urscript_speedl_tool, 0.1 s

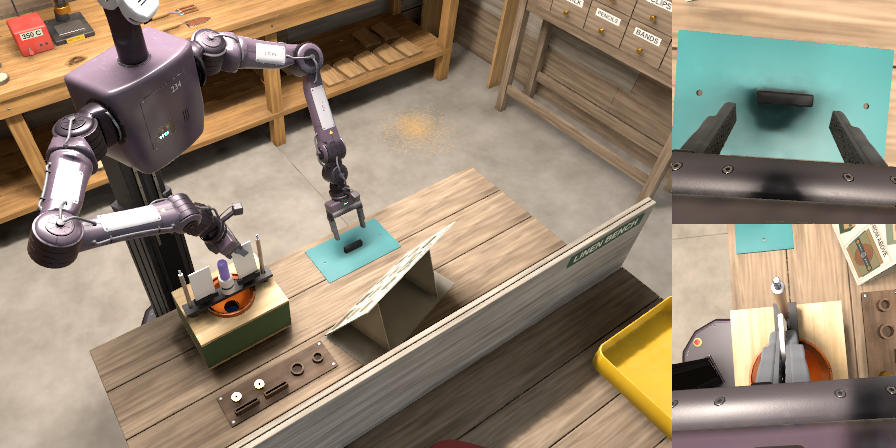R -266 1215 1042, 40 88 26, 54 0 -84, 3. L 35 1436 1318, 23 90 -36, -84 0 -54, 92. Base. Camera 2231, -1 73 68, 100 1 0

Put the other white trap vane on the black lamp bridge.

speedl(in_tool([-0.010, -0.001, -0.002, 0.00, 0.00, 0.00]), a=5) # right
rq_move(255) # right
speedl(in_tool([0.000, 0.000, 0.000, 0.00, 0.00, 0.00]), a=5) # left
rq_move(42) # left
set_base([0.000, 0.000, 0.00])
